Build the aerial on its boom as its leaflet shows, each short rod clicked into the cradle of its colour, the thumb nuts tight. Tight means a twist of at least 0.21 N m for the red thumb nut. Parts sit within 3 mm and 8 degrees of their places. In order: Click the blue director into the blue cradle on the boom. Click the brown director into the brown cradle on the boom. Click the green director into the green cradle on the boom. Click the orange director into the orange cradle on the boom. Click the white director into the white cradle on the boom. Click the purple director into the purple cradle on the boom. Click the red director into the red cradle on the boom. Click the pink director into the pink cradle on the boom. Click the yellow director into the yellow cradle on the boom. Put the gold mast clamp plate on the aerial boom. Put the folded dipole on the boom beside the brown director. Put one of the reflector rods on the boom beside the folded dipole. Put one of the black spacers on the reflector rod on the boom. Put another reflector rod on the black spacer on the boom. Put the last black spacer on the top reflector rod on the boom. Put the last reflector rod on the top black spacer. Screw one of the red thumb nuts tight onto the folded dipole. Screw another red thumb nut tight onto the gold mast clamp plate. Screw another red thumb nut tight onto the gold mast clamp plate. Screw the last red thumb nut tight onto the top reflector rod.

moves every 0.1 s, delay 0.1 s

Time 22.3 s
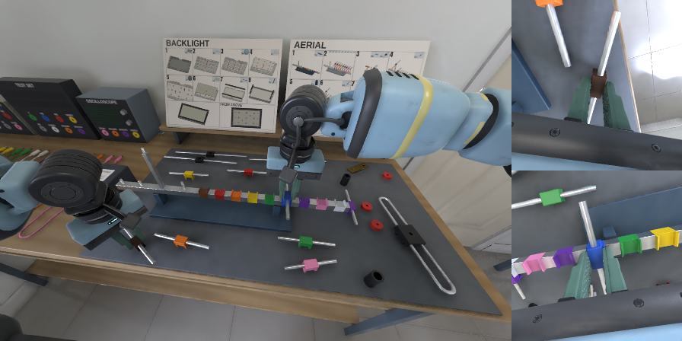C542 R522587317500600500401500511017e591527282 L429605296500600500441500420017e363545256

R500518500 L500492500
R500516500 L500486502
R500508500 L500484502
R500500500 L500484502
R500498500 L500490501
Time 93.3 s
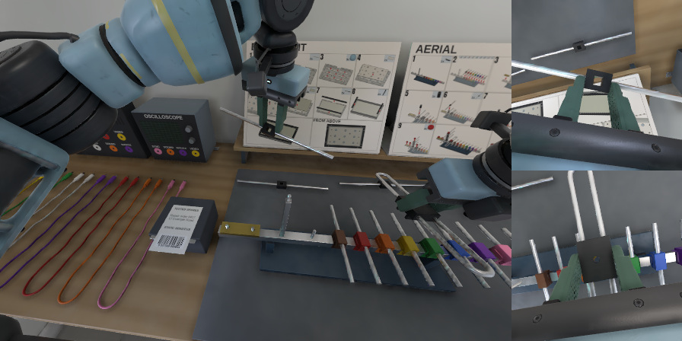C542 R571570298501595532600502491039e637528241 L506550337501598521408493539031e438521298

R474501508 L465501492494454492500e466492495
R488500504 L465500492494454493500e468496495
L465500492494454493500e469501496
L465501493494453494500e471501495
L465502493494453495500e470493490
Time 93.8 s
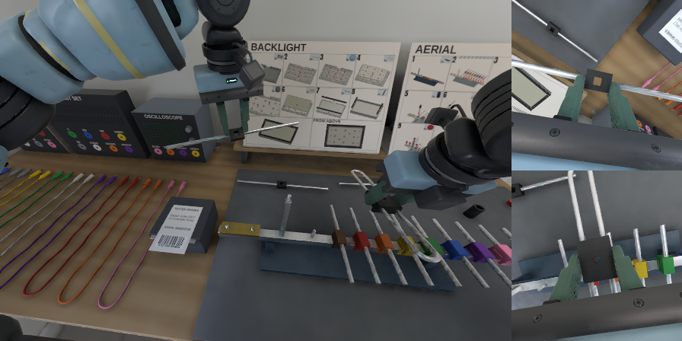C542 R564570300500595531600503491039e632526248 L489550333501599512408506462031e423519296

L464503492494453497500e471491488
L465503492494454497500e471495488
L468506493495457498500
L471506495495462499500
L479504496496472500500
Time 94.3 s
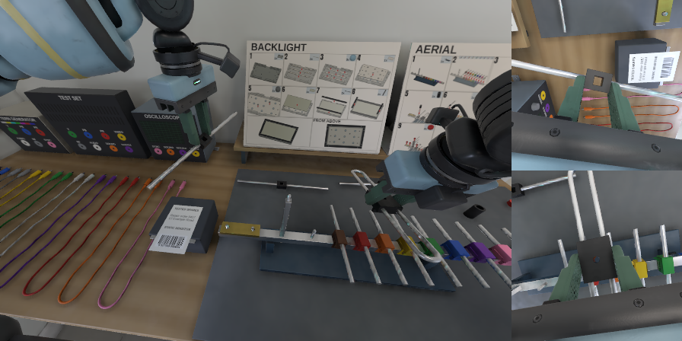C542 R564570300500595531600503491039e633526248 L469553328500600502475502403031e405517289

L488502497498483500500
L495501499500492500500
L498500500500498500500
hold
hold
hold
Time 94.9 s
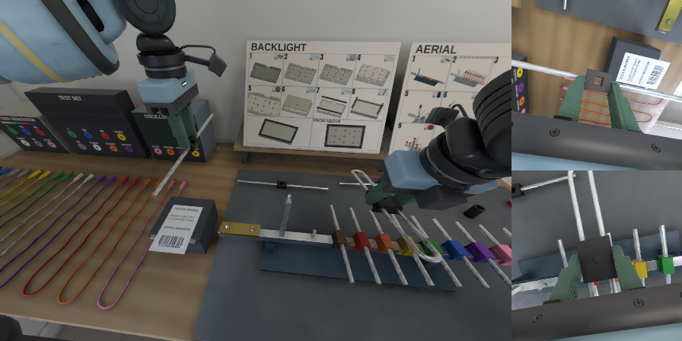C542 R564570300500595531600503491039e633526248 L465553328500600500490500400031e402518288

B499497500
B497491500
B495485501
L503499499 B494479501
B493474500
B491470500
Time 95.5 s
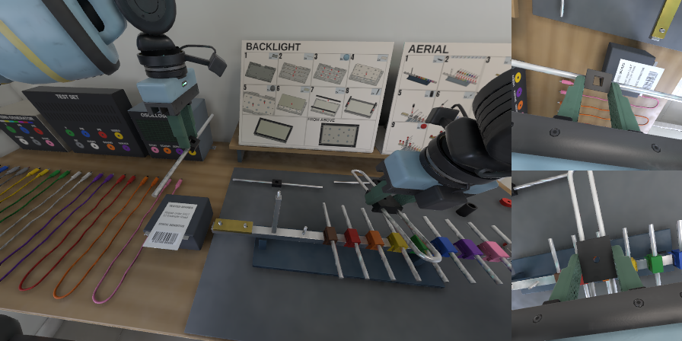C542 R564570300501595531600502491039e634526247 L465553328500600500490500401031e404518287

B490468501
B490466501
B489466501
B489466501
B490468501
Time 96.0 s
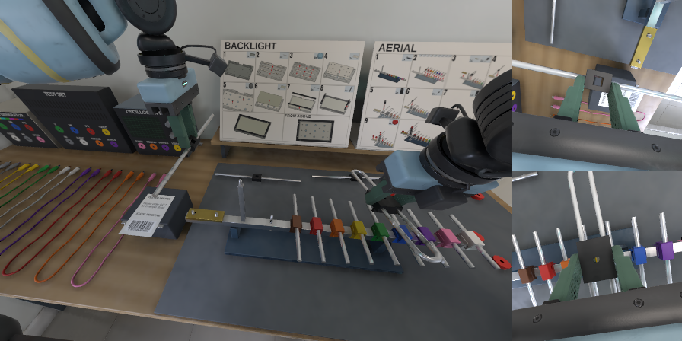C542 R564570300500595531600503491039e633526248 L465553328500600500490500401031e402518288

B492470501
B493474501
B494479501
B495485500
B497490500
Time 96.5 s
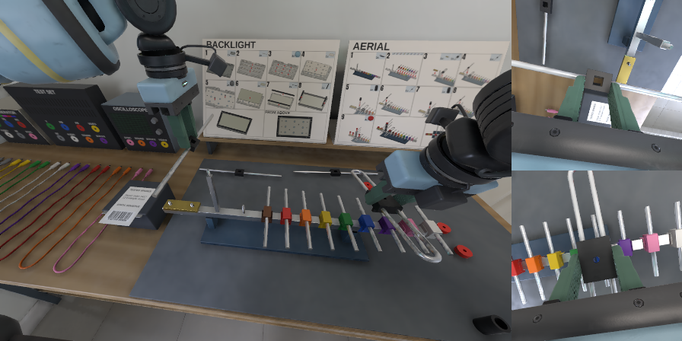C542 R564570300500595531600503491039e632526248 L465553328500600500490500401031e402518288

hold
hold
hold
hold
hold
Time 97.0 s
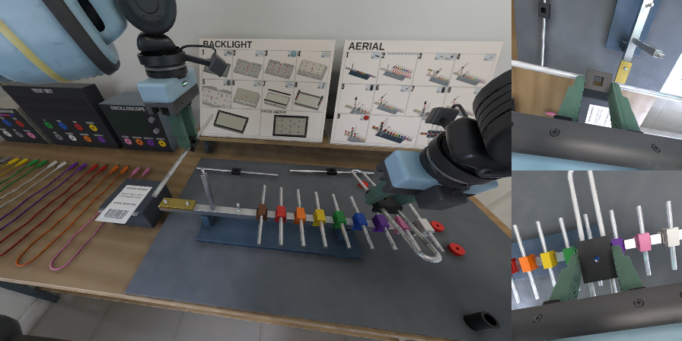C542 R564570300500595531600502491039e633526248 L465554328500600500490500401031e403518288

hold
hold
hold
R499493498
R495487496
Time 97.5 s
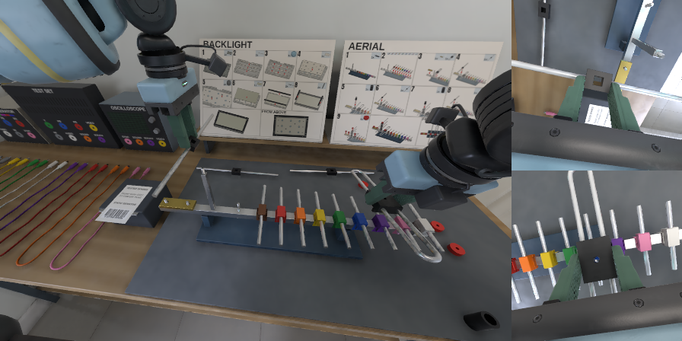C542 R564570300500595531600503491039e633526248 L465553328500600500490500401031e402518288

R480488498502500500500
R464494502503500499500
R450497505504500499500e464482536
R443499507504500499500e455481539
R441500507505500499500e450482537
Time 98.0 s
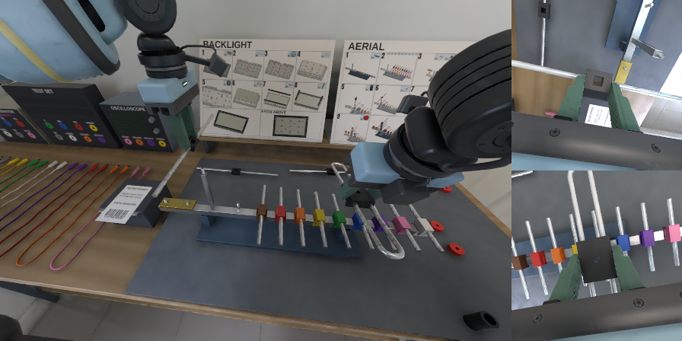C542 R543566301502593536600501491039e617517262 L465554328500600500490500401031e402518288

R441500506505500500500e446485533
R441501506505501500500e444487529
R441504506505501499500e440489525
R442509507505500499500
R444513507505500500500
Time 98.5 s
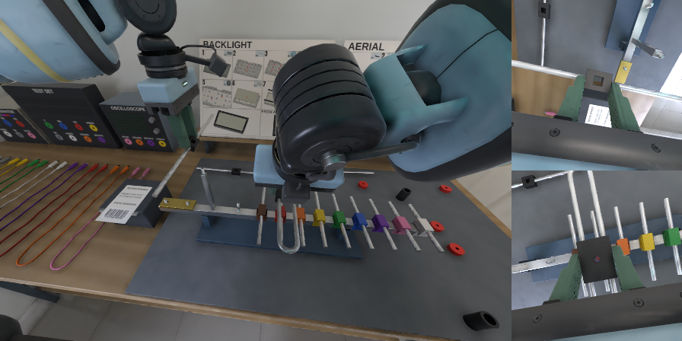C542 R514567304505590544599500489039e592511276 L465554328500600500490500401031e402518288

R450516506505500500500
R458517505504500500500
R474516506
R490514507501499500500
R499508505
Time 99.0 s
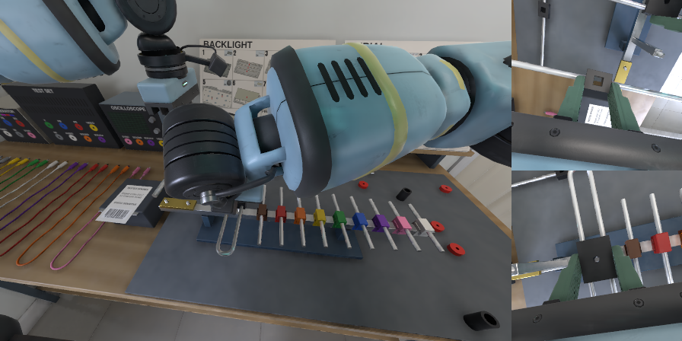C542 R492577308505587550599500490039e566515283 L465553328500600500490500401031e403518288

R501502502500500500500
hold
hold
R501505500500501500500
R501510499
R500510499e497500500
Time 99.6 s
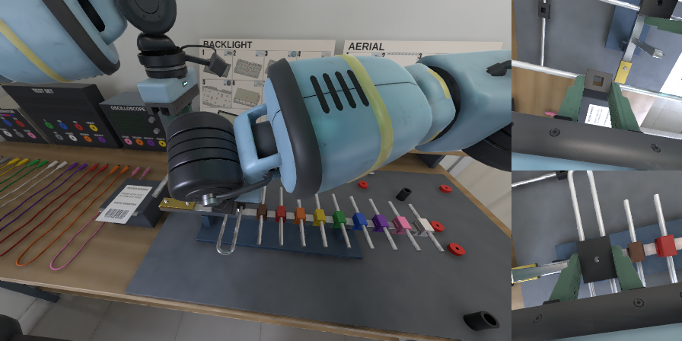C542 R492578308506587550599500489039e566516283 L465553328500600500490500401031e402518288

R500506500501500500500e498500500
R500506500e499502501
R500507500
hold
hold
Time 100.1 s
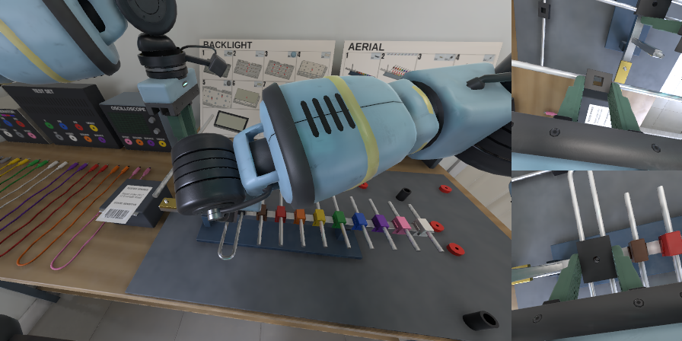C542 R492583308506586550599500489039e565518284 L465554328500600500490500401031e402518288

hold
R500504500
R500509500
R500511500
R500510500
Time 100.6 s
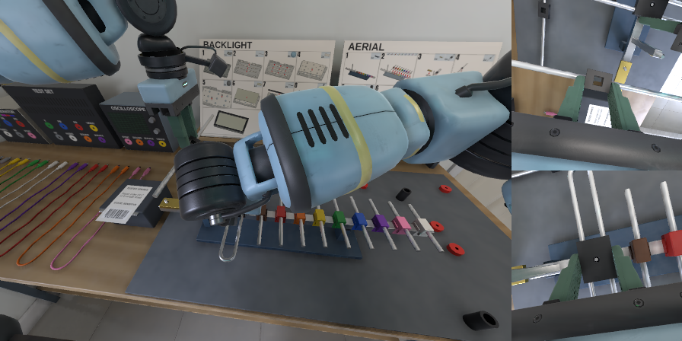C542 R493585308506586550599500489039e565519284 L465554328500600500490500401031e402518288

R500507499
R500504500500500500512
hold
hold
hold
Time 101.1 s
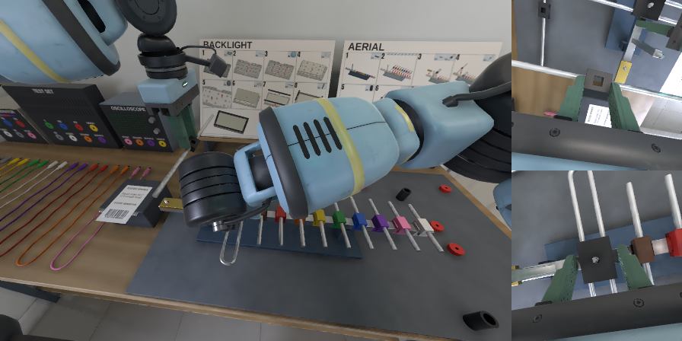C542 R493588308506586550599500489051e564520285 L465554328500600500490500401031e402518288

R500499499 L500498500
R499493495 L501491498500500499500
R501484490 L504485494500500496500
R510473483498496500500 L512487481498500486500
R522467478497491499500 L521492468497500475500
R536469478496486499500 L525499462497500470500
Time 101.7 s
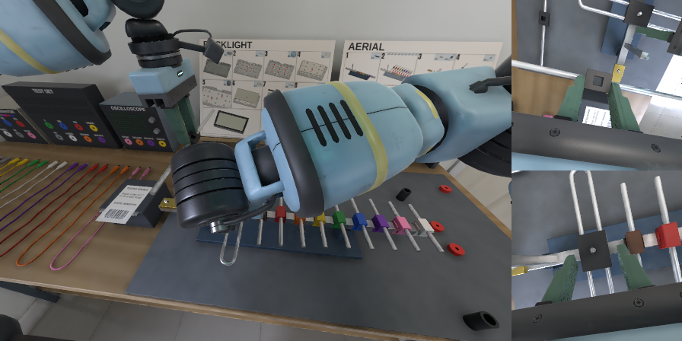C542 R494581304505587549600500491051e567517283 L468549324510599499490500401031e400518286

R548474480495483498500e564490482 L525504463496501470500
R554478481495481499500e571496475 L521509474497501479500
R555481480495480499500 L514512487498500490500
R556485480496480499500 L508509495
R556489480496479500484 L502504499500500499500
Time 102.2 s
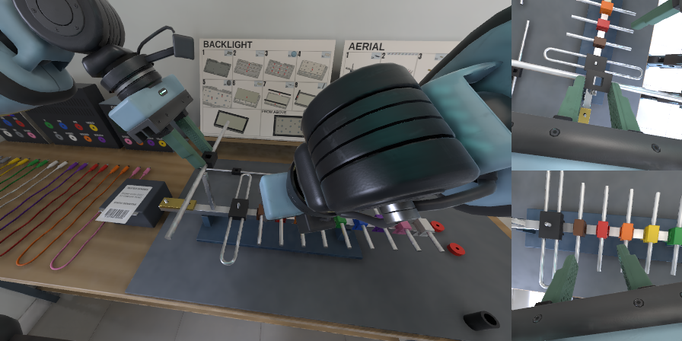C542 R519567292491591541597499523051e601513272 L479552309549587495490500401031e386529281

R557492479497479500500e568524448 L500501500
R557495479498480500500e561527441
R557498479498480501500e553533435
R557501479498479502500e544536429
R557505478500479502500e535535422
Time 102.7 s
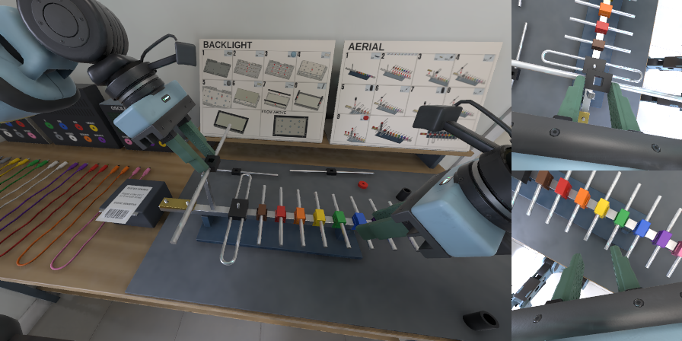C542 R553563280474592529579503561035e640531235 L480553308550586495490500401031e386530281

R556510479501479502500
R554517480501479503500
R552522480501479503500
R549528481502479504500
R547532482503480504500
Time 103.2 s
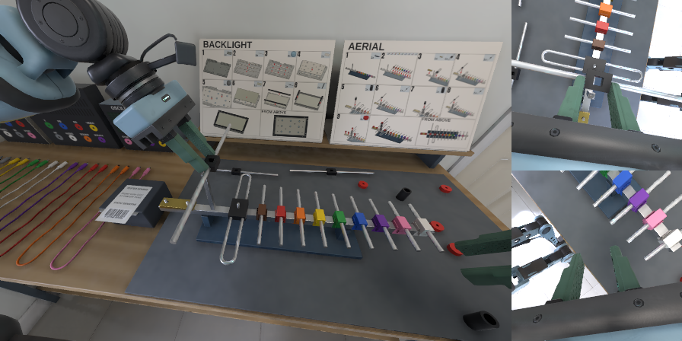C542 R580569270460589519552505585035e647544201 L480553309550587495490500401031e386530281

R545535483504480505500e492512458
R543536484504480505500e492511468 Le500497499
R538533486504483504500
R531527489504486504500
R517521493503491502500
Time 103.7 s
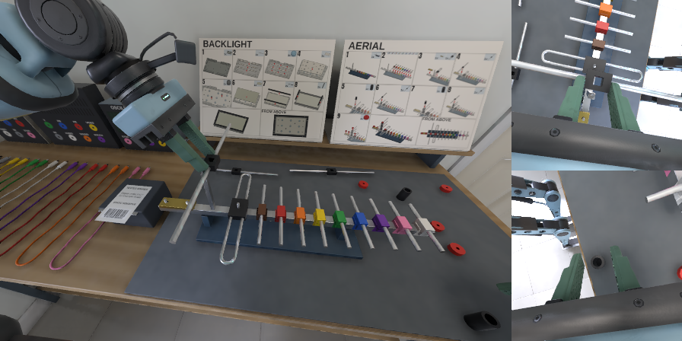C542 R603588261446584509519502598035e643550179 L480552308550587495490500401031e386529281

R504515497502496501500
R499507499
hold
R500500500
hold
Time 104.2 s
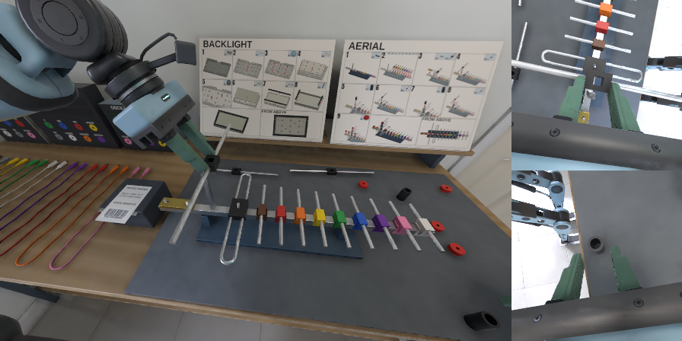C542 R608594259443582507511500599035e642550177 L480552308550587495490500401031e386529281

R499501500 L499500500
R494507501 L493500501
R489515501 L488501502
R486518501 L487503502500499500500
R487517501 L490506501
R492511501 L495510500
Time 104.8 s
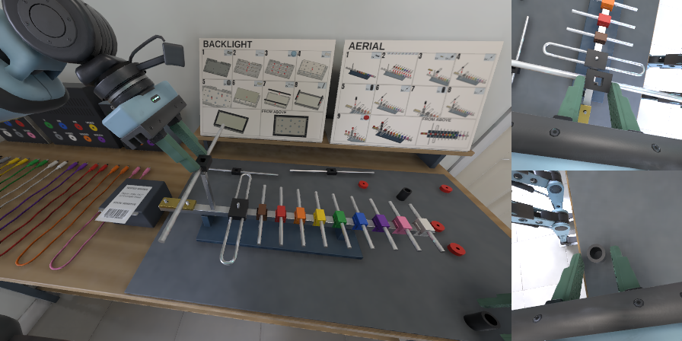C542 R602602259443582506511500599035e643550179 L475554309550587495491500400031e383530278

R497505501500500500465 L499513500
L500511500
R500500500 L500507500
L500506500
L500507500
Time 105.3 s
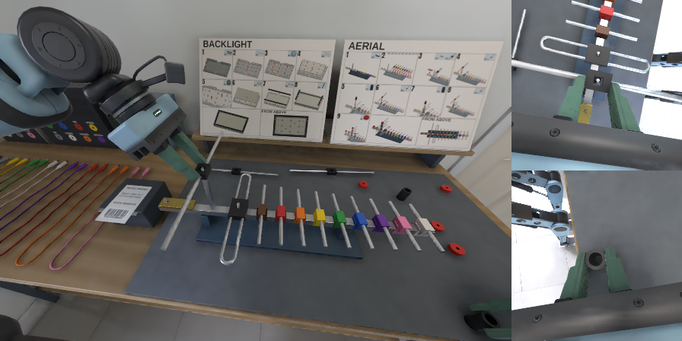C542 R602603259443582506511500599022e643549179 L474559309550587495490500400031e382533278

hold
R502497500
R506491499e500503498 L500500500
R511485499e498503497
R513482498e499502497
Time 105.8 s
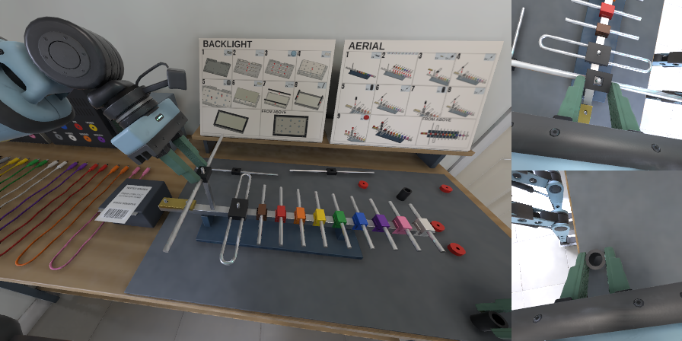C542 R604599259443582506511500599022e643550178 L474560309550587495490500400031e381533278

R512483498e499501498
R507489499e500501500
hold
hold
hold
R503493500 L500508500
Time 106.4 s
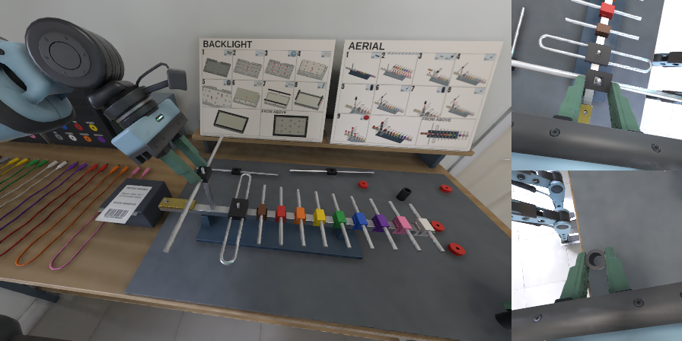C542 R608594259443582506511500599022e642551178 L474560309550587495490500400031e381533278

R504485500500499499500 L500517500
R491476505500498499500 L500528500
R474470511500496499500 L500537500e497512499
R463465515500495499500 L499541501e496514498
R458463516500494500500 L499540501e498514499
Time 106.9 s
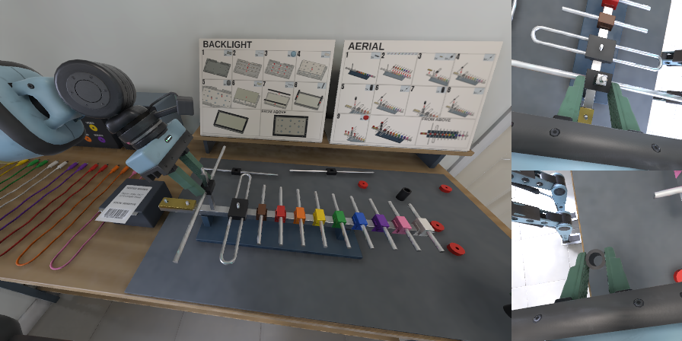C542 R601583262444583504506499600022e645549186 L475574309550587495490500400031e380540277

R456463516500494500500 L500532500
R454463517500494500500 L500521500
R452467518500494500500 L499512500
R450471519500494501500 L500505500500500500512
R448477520500494501500e491479558
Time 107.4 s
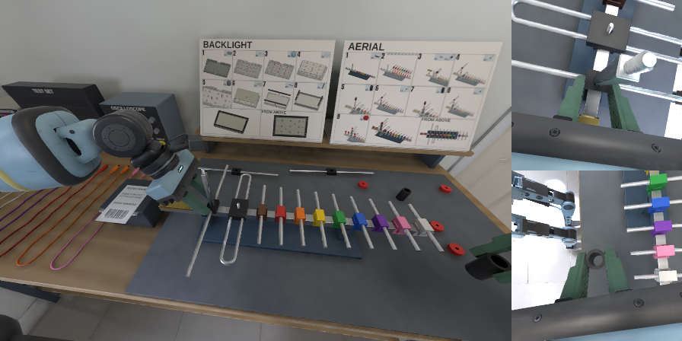C542 R576563271445584497495500600022e647541215 L474587309550587495490500400031e379544277

R446482520500494500500e487477557 L499500500
R445487521500495500500e480478558 L496493500
R444492521500495501500e475481556 L492485502501501500500
R444496522500494501500e470484555 L487478509503505502500
R443498522501494501500e465486553 L483475518506510504500
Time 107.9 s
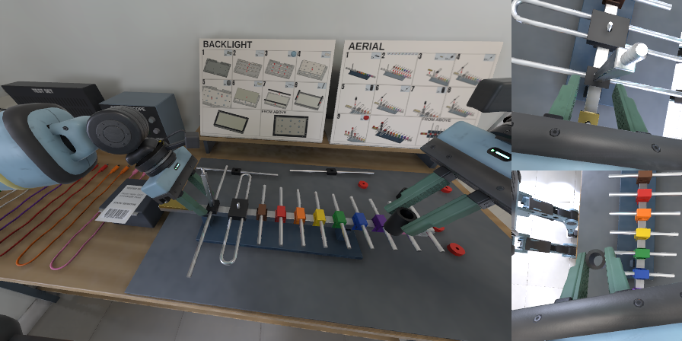C542 R546555282446583491484501599022e634529247 L472583310549587495489501401043e378542276

R443499522501494501500e459486550 L485481533511520507500
R444498523500495501500 L489490546515530509500
R444496523500495501500 L491497553516536511500
R444495523500494501500 L491502555516538512500e536493527
R444493522500494501500 L491511552514539512500e536495524
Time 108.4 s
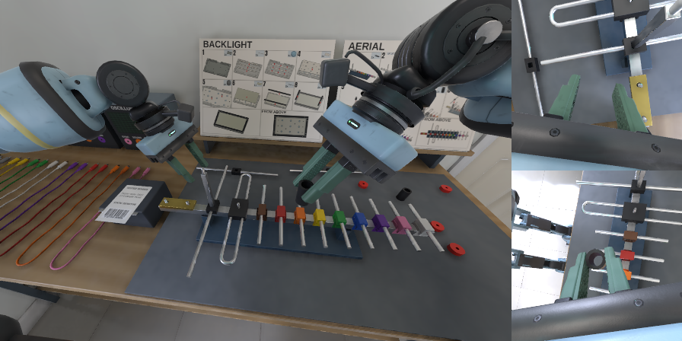C542 R517554293447583485474501597022e615524268 L465576329535593496448516416043e387539284

R444491522501495501500 L491520547513540513500e535500521
R444489523501495501500 L492532541511541513500e534506519
R446489523500494501500 L493540535508540512500
R450490521500495502500 L494540528506534511500
R456492517500496502500 L495534522504528510500
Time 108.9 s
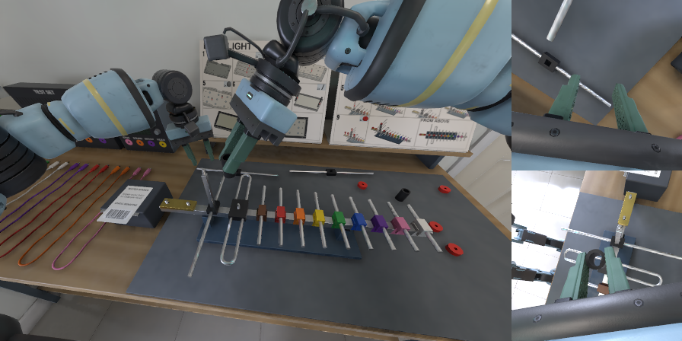C542 R486550305448583479463501593022e583521283 L460589353511599498403511479043e406541295

R470499510 L497524515503520507500
R484507503501499500500 L498515509502512504500
R495506501 L499507505501506502500
R499502501
hold
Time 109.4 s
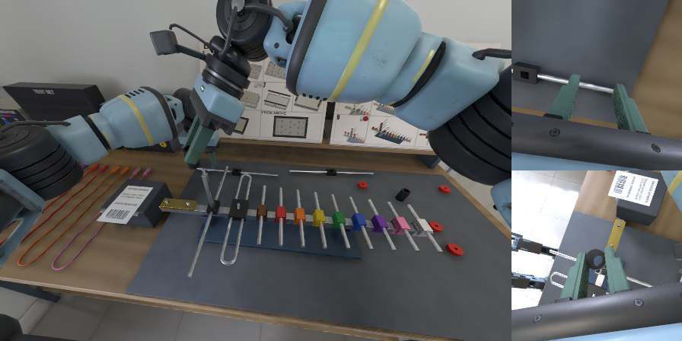C542 R472550309448582477459500591022e567522285 L459600361500600500401500513043e414545298

hold
R505501500
R510502499
R510503499
R507505500
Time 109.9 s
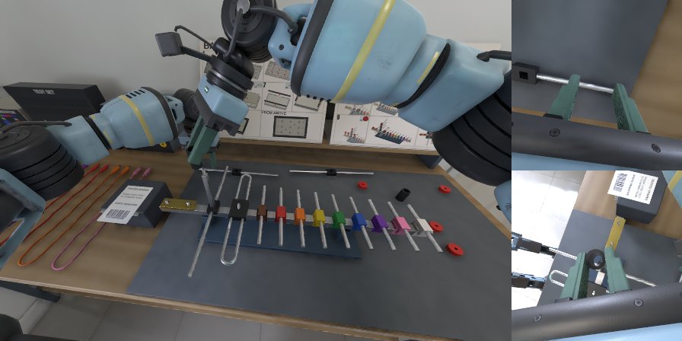C542 R474551309448582477459500591022e569522285 L459601361500600500401500513043e414545298

R503510500
R501513500
R501511500
R500507500
R500506500
